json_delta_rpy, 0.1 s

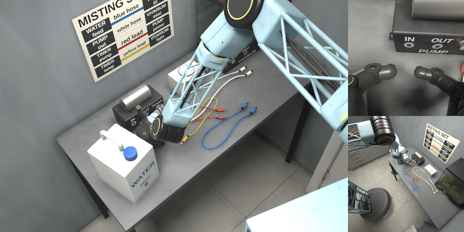R 793 311 59, 66 24 -71, 33 -94 -1, 28, tips 0 -28 158, 30 122 159, 0 24 160, -30 122 159. Camera -18 392 1106, 61 -17 -78, -36 -93 -8

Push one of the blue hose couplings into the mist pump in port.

{"arm": {"position": {"x": -0.9, "y": -17.4, "z": 3.8}, "rotation": {"roll": -0.2, "pitch": -0.2, "yaw": -3.7}, "grip": 0.20}}
